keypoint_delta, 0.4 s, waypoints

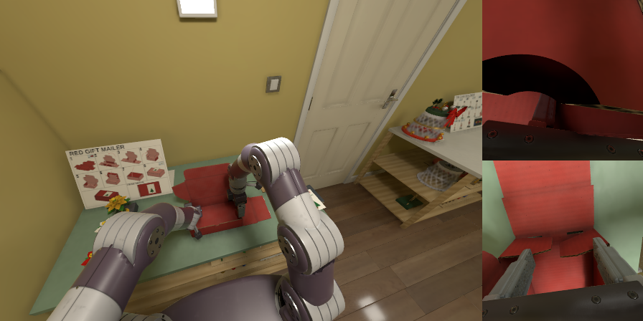R -13 646 424, 0 100 -2, 28 -2 -96, 83. L -242 692 424, -26 76 59, -93 -4 -36, 22. Base. Camera 725, 0 66 76, 100 0 0

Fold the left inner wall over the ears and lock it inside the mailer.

R501512498499500504502499495 L501519499505497509498498503 B500500500
